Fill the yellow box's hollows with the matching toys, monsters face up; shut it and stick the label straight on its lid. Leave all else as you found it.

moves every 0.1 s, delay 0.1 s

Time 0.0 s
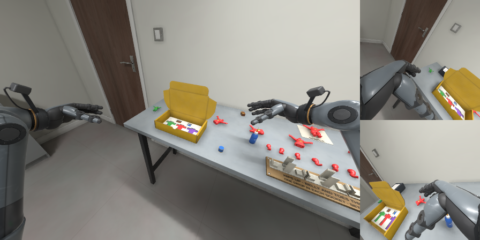C534 R573562352424557532536497593096t517487622i529606624m506607625r482607621e616595248 L424560346581545537548485414096t517513622i529394624m506393625r482393621e398610253 E500534

hold
R500499500 L500498500
R500495500e500495500 L500495500e500495500
R500489500e500489500 L500490500e500489499
R500484499e500484499 L500484499e501484499
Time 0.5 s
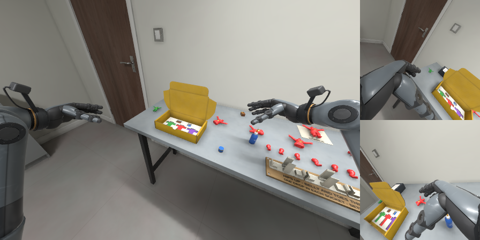C534 R573562352424557532536497593096t517487622i529606624m506607625r482607621e616595248 L424560346581545537548485414096t517513622i529394624m506393625r482393621e397611253 E500534

R500481499e500481499 L500480499e500481500
R500477500e501478501 L500476500e499478502
R500474500e501476503 L500474500e498476504
R500476500e501478502 L500477500e499478502
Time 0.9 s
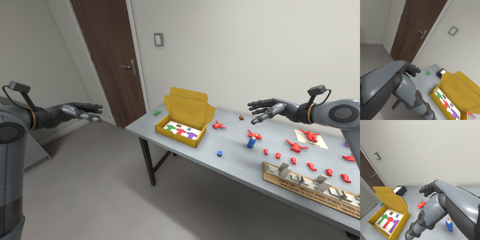C534 R573561352424557532536497593096t517487622i529606624m506607625r482607621e617595248 L424559346581545538548485414096t517513622i529394624m506393625r482393621e397611254 E500534

R500479500e500480500 L500480500e500480500
R500480500e500480500 L500480500e500480500
R500481500e500480500 L500480500e500480499
R500480500e500480500 L500480500e500480499
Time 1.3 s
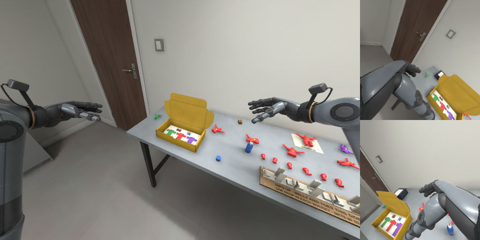C534 R573560352424557532536497593096t517487622i529606624m506607625r482607621e617595248 L424558346581545538548485414096t517513622i529394624m506393625r482393621e397610254 E500534

R499479500e500479500 L500479500e500479500
R499479500e500480500 L500480500e501480499
R500479500e500480500 L500480500e500480499
R500480500e500480500 L500480500e500480499
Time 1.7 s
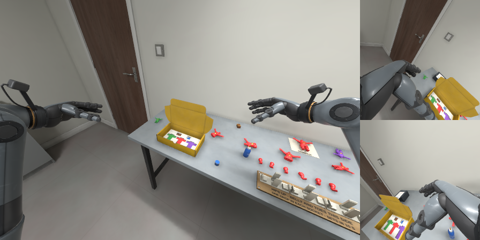C534 R573560352424557532536497593096t517487622i529606624m506607625r482607621e617595248 L424558346581545538548485414096t517513622i529394624m506393625r482393621e397610254 E500534

R500480500e500480499 L500479500e500480500
R500480500e500480500 L500479500e501480500
R500479499e500480500 L500480500e501480500
R500479500e500480500 L500480499e500480499
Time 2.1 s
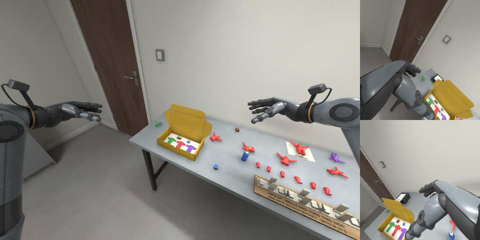C534 R573561352424557532536497593096t517487622i529606624m506607625r482607621e617595248 L424558346581545538548485414096t517513622i529394624m506393625r482393621e397610254 E500534

R500479500e500479500 L500479499e500480500
R500479500e500479500 L500479500e500479500
R500479500e500479499 L500479500e500479500
R500480500e500480499 L500480500e500479499
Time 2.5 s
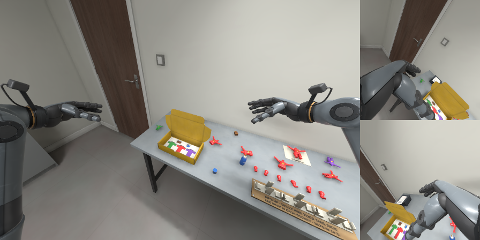C534 R573560352424557532536497593096t517487622i529606624m506607625r482607621e617595248 L424558346581545537548485414096t517513622i529394624m506393625r482393621e397610254 E500534

R500481500e500480499 L500481500e501480499
R500484500e499482498 L500484500e502482497
R500488499e498486497 L500488500e502486496
R500493499e499492498 L500493500e501492498
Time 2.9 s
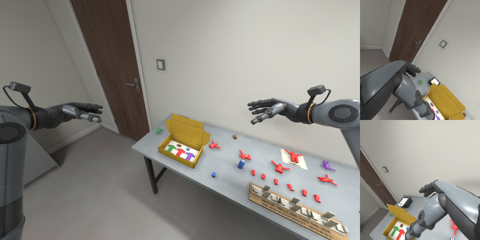C534 R573562352424557532536497593096t517487622i529606624m506607625r482607621e617595248 L424560346581546537548485414096t517513622i529394624m506393625r482393621e397611254 E500534

R500498500
hold
hold
hold
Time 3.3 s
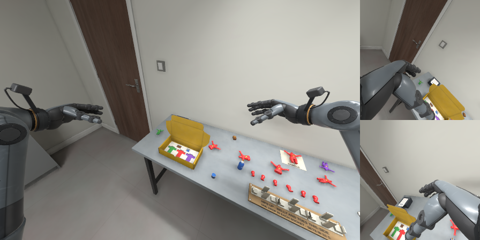C534 R573562352424557532536497593096t517487622i529606624m506607625r482607621e616595247 L424560346581545537548485414096t517513622i529394624m506393625r482393621e398610253 E500534

hold
E493503
E470513
E438527
E408541
E391548
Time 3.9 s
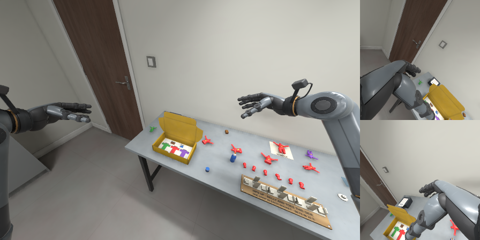C537 R560561359421557523526497596096t517487622i529606624m506607625r482607621e614594260 L412559337576545546557485419096t517513622i529394624m506393625r482393621e396609243 E494537

E395546
E418536
hold
hold
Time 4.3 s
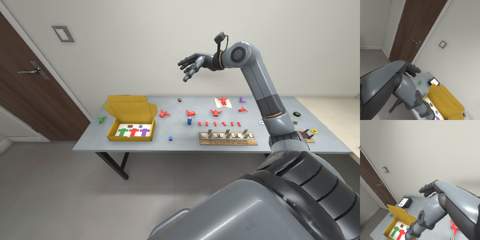C548 R499557374419557488483497599096t517487622i529606624m506607625r482607621e589590307 L374555292550545574586485451096t517513622i529394624m506393625r482393621e399605199 E469548

hold
hold
hold
hold
hold
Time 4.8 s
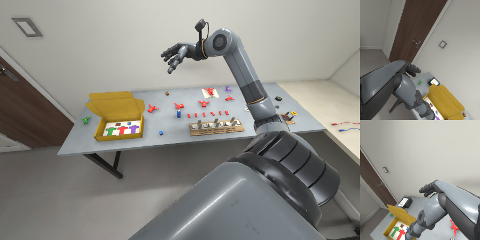C550 R488557374420557482476497597096t517487622i529606624m506607625r482607621e583589314 L370554283544545577589485458096t517513622i529394624m506393625r482393621e402604192 E465550

B502500501
B511500504
B525500509
B539501515
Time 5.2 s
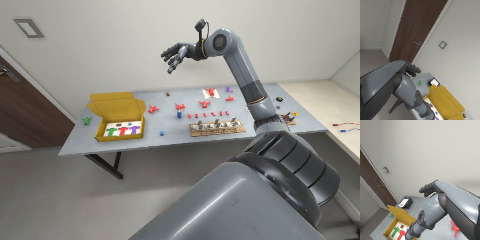C550 R487556375420556482476496597096t517487622i529606624m506607625r482607621e583589315 L370554283544545578590486458096t517513622i529394624m506393625r482393621e402605192 E465550

B549501520
B556501521
L498501500 B560501521
R500499499 B559501521
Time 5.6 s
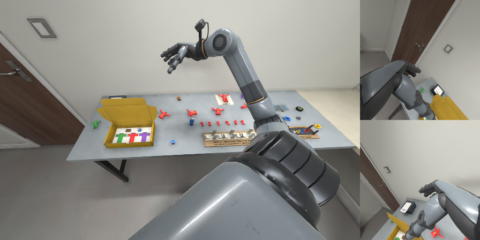C550 R488557374420557481476497597096t517487622i529606624m506607625r482607621e583589314 L370554282544545577589485458096t517513622i529394624m506393625r482393621e402604192 E465550

B553501520
R501499499 B544501516
B532501511
B518500505
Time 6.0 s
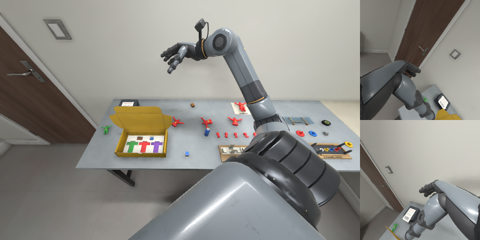C550 R488557374420557481475497597096t517487622i529606623m506607625r482607621e584589313 L370555282544546577589485458096t517513622i529394623m506393625r482393621e403604191 E465550

hold
hold
hold
hold
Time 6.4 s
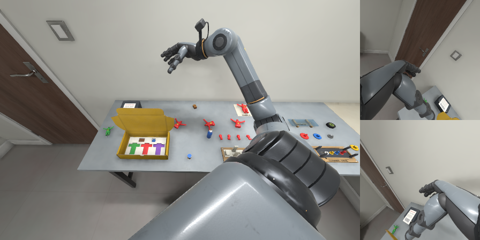C550 R488556374420557482475497597096t517487622i529606623m506607625r482607621e583589315 L370554282544545577589485458096t517513622i529394623m506393625r482393621e402605192 E465550

hold
L499501502
L501499500
hold
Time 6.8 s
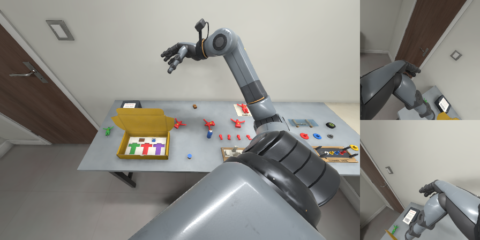C550 R488557374420557481476497597096t517487622i529606623m506607625r482607621e584589314 L370554282544545577589485458096t517513622i529394623m506393625r482393621e402604192 E465550

hold
hold
Rm500499500
Rm500488501r501494501
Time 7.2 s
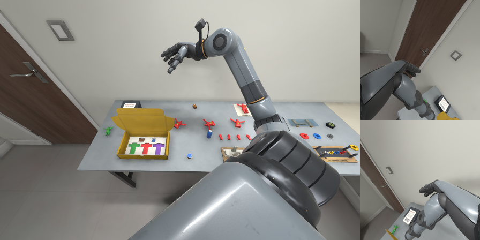C550 R488556374420557481476497597096t517487622i529606623m506607625r482607621e583589314 L370554282544545577589485458096t517513622i529394623m506393625r482393621e402604192 E465550

Rm500457489r503467498
Ri500499500m500442465r505439475
Rm500456456r504445454
Rm500480466r502470451
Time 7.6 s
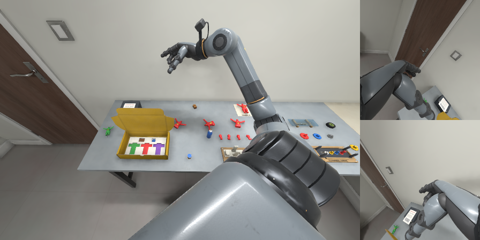C550 R488556374420557481476497597076t517487622i529605624m506554603r486557609e583589315 L370554282544545577589485458096t517513622i529394623m506393625r482393621e402604192 E465550

Rr500492473
Rm500498493
Rm500499495r500500495
R502495501498500503500t500505501i499490501
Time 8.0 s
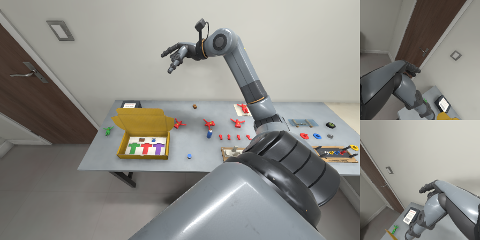C550 R488556374420557481476497597071t517487622i529605624m506544577r487540571e583589314 L370554282544545577589485458096t517513622i529394623m506393625r482393621e402604192 E465550

R505486503495501510500t500510502i499485501
R510477506492503517500t500510501i499485497
R514468509489504523500t500511500i499487490
R517464511487504527500t500511494i499487485
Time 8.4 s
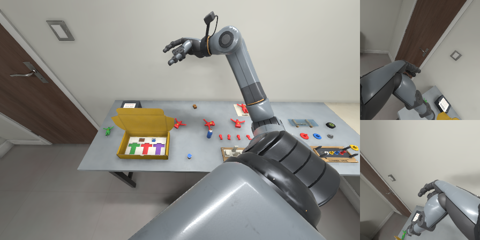C550 R490548376410540480478502598052t517497624i527588623m506544575r487541567e582591314 L370554282544545577589485458096t517513622i529394623m506393625r482393621e402604192 E465550

R520463512486504529500t500513488i499489488
R523464513486504529500t500512485i500497494
R526466514486504528500t500511489i500497499e482514499
R526471514487504525500t500500502i500496499e484511499
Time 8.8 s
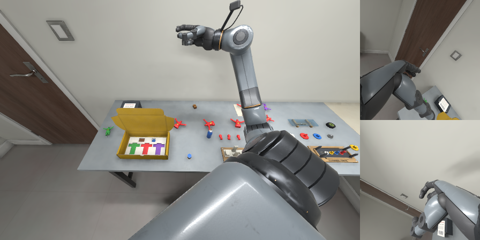C550 R499531381402495481481513597030t517513611i527576609m506544575r487541567e576598313 L370554282544545577589485458096t517513622i529394623m506393625r482393621e402604192 E465550

R523477512490503520500t500506503i499489497m500500498r500500498e489507500
R523480511491503517500t500502498i500499500m500501500r500499500e492505500
R527481513490504519500t500501495m500500501
R534479516489504522500m500500501r500500501
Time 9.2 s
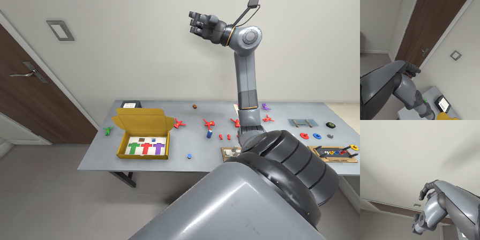C550 R512518388409459491480524595023t517518609i526572609m506544575r487540566e570602312 L370554282544545577589485458096t517513622i529394623m506393625r482393621e402604192 E465550

R541479518487504525500t500501498
R547480520486504528500
R551484521486504528500t500502500
R553488521487505527500
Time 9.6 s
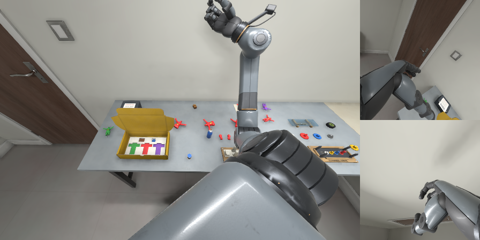C550 R530510396429430504474532591023t517519607i526573609m506544575r487540567e567603312 L370554282544545577589485458096t517513622i529394623m506393625r482393621e402604192 E465550

R553492520487505527500e494502500
R554496520487504527500e496501501
R554499519487504526500
R555503517487504526500
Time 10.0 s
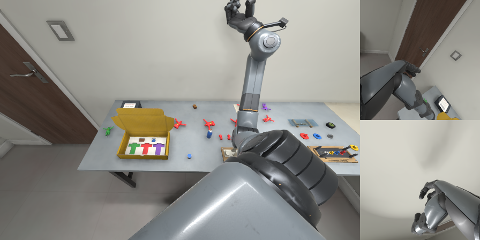C550 R555506405462411523465537586023t517519608i526573609m506544575r487540567e565604313 L370554282544545577589485458096t517513622i529394623m506393625r482393621e402604192 E465550

R555507516488504526500
R555512515489504526500e505500497
R554515513489505526500e507499496
R554518512488505526500e513498494
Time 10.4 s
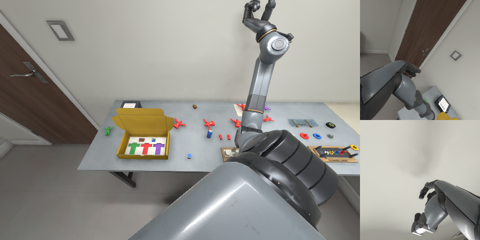C550 R580510413499408540455536582023t517519608i526573609m506544575r487540567e568603312 L370554282544545577589485458096t517513622i529394623m506393625r482393621e402604192 E465550

R553521510489504526500e518497492
R552524508490504526500e520496490
R551527507489505526500e519496490
R549530505489505527500
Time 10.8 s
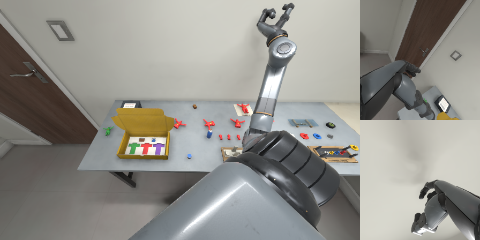C550 R604520417535423553447530579023t517519608i526573609m506544575r487540567e575603308 L370554282544545577589485458096t517513622i529394623m506393625r482393621e402605192 E465550

R548534504490505527500
R546535502490505527500
R544538500490505528500
R541541497490505528500
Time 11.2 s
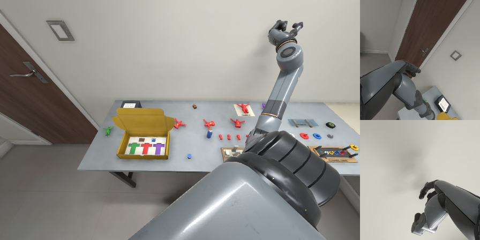C550 R626535419565451558443520580023t517519608i526573609m506544575r487540567e578602307 L370554282544545577589485458096t517513622i529394623m506393625r482393621e402604192 E465550

R538544494490506528500
R535545492490506528500
R533546490490507529500
R530547488490507530500
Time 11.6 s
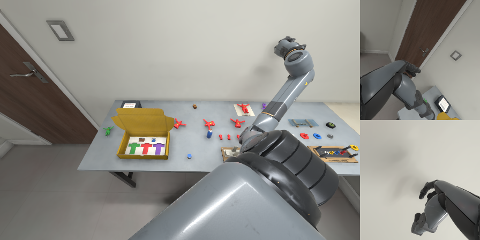C550 R645558415583496555445506583023t517519608i526573609m506544575r487540567e572602311 L370554282544545577589485458096t517513622i529394623m506393625r482393621e402604192 E465550

R525548485490507530500e493495510
R521548482490508530500e502496503
R517549480490508530500e519499488
R514547478490509530500e531499477
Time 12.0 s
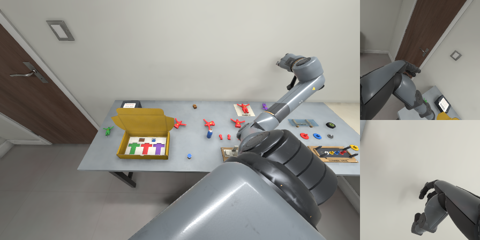C550 R654581407580540544454495589023t517519608i526573609m506544575r487540567e574600311 L370554282544545577589485458096t517513622i529394623m506393625r482393621e402604192 E465550

R511545476490509530500e532497475
R506542475490508529500e530494476
R501539475490508529500e528493477
R498532477491507526500e524492480
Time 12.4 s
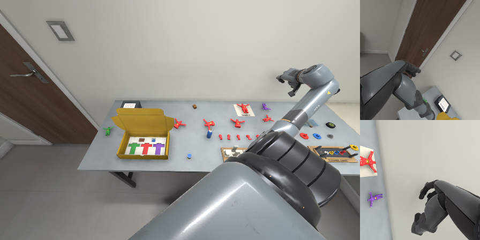C550 R656599398562573529466492594023t517519608i526573609m506544575r487540567e584600303 L370554282544545577589485458096t517513622i529394623m506393625r482393621e402605192 E465550

R496525480493506521500e518494484
R495523482494505518500e513495486
R494527482494505518500e509497490
R495533483494504518500e503500494
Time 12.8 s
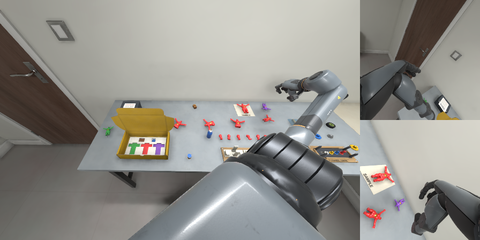C550 R654612389538591516477493597023t517519608i526573609m506544575r487540567e592597295 L370554282544545577589485458096t517513622i529394623m506393625r482393621e402605192 E465550

R496540485495504515500e498504497
R496542491496503510500e495506499
R497540495498501505500e494507499
R499537498e494507500
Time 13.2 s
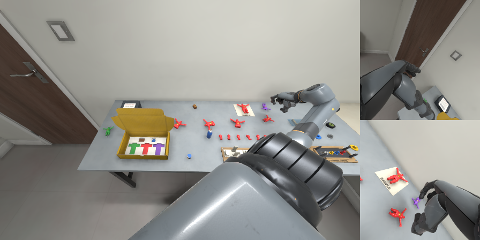C550 R651629384520598508483496598023t517519608i526573609m506544575r487540567e592598293 L370554282544545577589485458096t517513622i529394623m506393625r482393621e402604192 E465550

R500533499500500500500
R500525500
R500512500
hold
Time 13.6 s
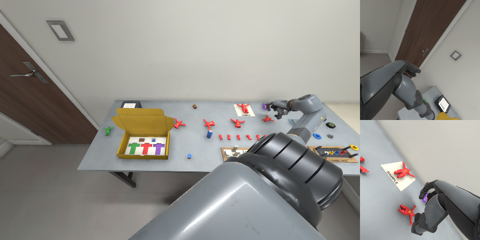C550 R651642383519598508483496598023t517519608i526573609m506544575r487540567e590600293 L370554282544545577589485458096t517513622i529394623m506393625r482393621e402604192 E465550

hold
hold
R500500500
hold
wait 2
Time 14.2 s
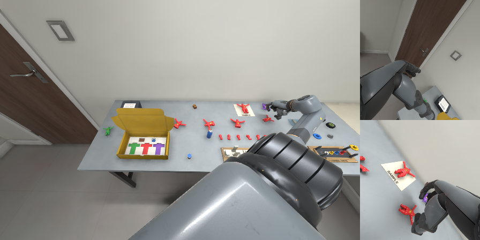C550 R651642383519598508483496598023t517519608i526573609m506544575r487540567e590600293 L370554282544545577589485458096t517513622i529394623m506393625r482393621e402604192 E465550

R501511503
R503523506500501500500
R504528506
R503527505
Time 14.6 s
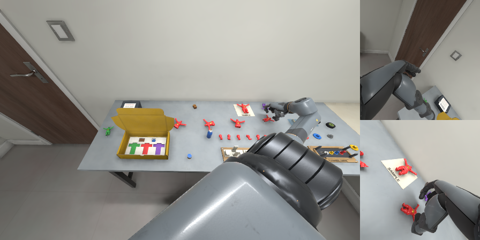C550 R652648385519598508484496599023t517519608i526573609m506544575r487540567e590599295 L370554282544545577589485458096t517513622i529394623m506393625r482393621e402604192 E465550

R502523502
R500518500
R500514500
R500510500
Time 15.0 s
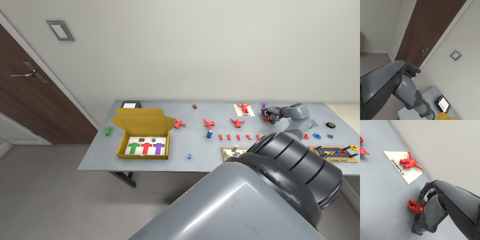C550 R653658386519598507484496599023t517519608i526573609m506544575r487540567e591597298 L370554282544545577589485458096t517513622i529394623m506393625r482393621e402604192 E465550

R500505500
R500502500
hold
hold
hold
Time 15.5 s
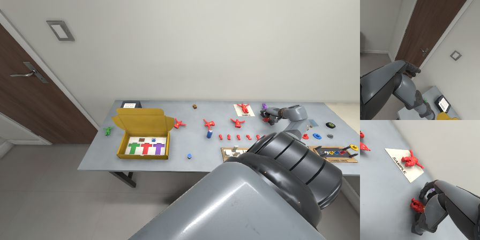C550 R653660386520598508484496599023t517519608i526573609m506544575r487540567e591596299 L370554282544545577589485458096t517513622i529394623m506393625r482393621e402604192 E465550

hold
Rt500502500i500498500
Rt500505500i500495500
hold
Ri500495500
Rt500502500i500495500
hold
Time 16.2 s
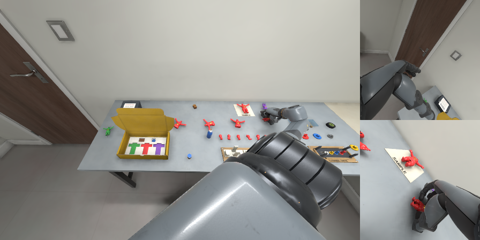C550 R653660386520598508484496599015t517524608i526568609m506544575r487540567e591596299 L370554282544545577589485458096t517513622i529394623m506393625r482393621e402604192 E465550

Rt500502500i500495500
Rt500503500i500495500
Rt500499500i500499500
Rt500501499i500499499m500500499r500500499
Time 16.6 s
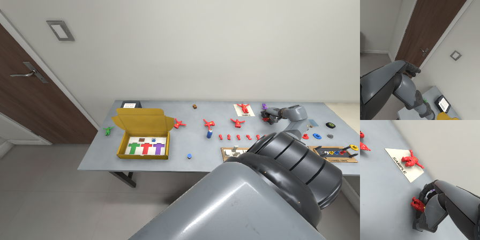C550 R653660386520598508484496599012t517525608i525564609m506544575r487540567e591596299 L370554282544545577589485458096t517513622i529394623m506393625r482393621e402604192 E465550

Rt501504498i500497498m500500497r500500497
hold
Rt501504499i500496499m500500497r500500497
Rt500503499m500500497r500500497
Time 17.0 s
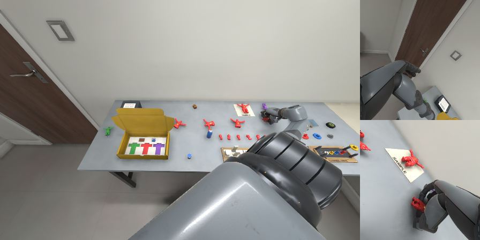C550 R653660386520598507484496599010t517527607i525564608m506544572r487540564e591596298 L370554282544545577589485458096t517513622i529394623m506393625r482393621e402604192 E465550

Ri499495498m500500497r500500497
Rm500500497r500500497
hold
Rm500500497r500501497
hold
